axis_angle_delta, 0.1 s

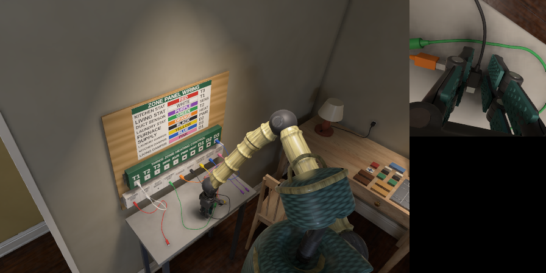R 629 65 31, 4 2 -100, -57 82 0, 22. Camera -235 454 1332, 72 -29 -63, -34 -94 5

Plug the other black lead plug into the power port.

position: 0.0 0.0 -0.5; rotation: 0.42 -0.46 -0.78 0.1
